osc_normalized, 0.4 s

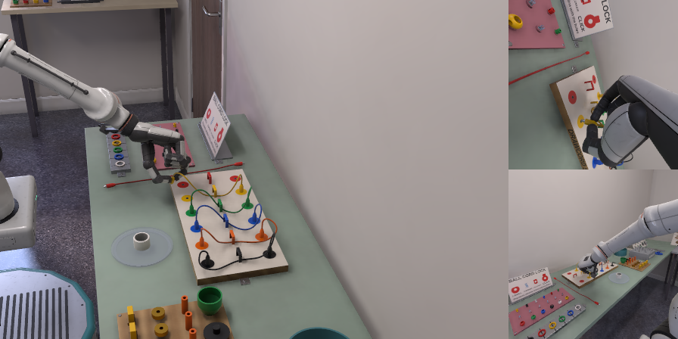R 590 -163 72, 20 -53 -83, 95 30 4, 0, tips 25 51 154, 26 79 157, 9 64 88, -14 61 79, -32 59 72. Base. Camera 387 -1562 1002, 25 81 -53, 96 -27 4

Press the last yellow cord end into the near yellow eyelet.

[0.022, -0.017, -0.006, -0.056, -0.021, -0.037, 0.99, 0.000, 0.000, 0.000, 0.000, 0.000, 0.000, 0.000, 0.000, 0.000, 0.000, 0.000, 0.000, 0.000, 0.000, 0.000, 0.000, 0.000, 0.000]
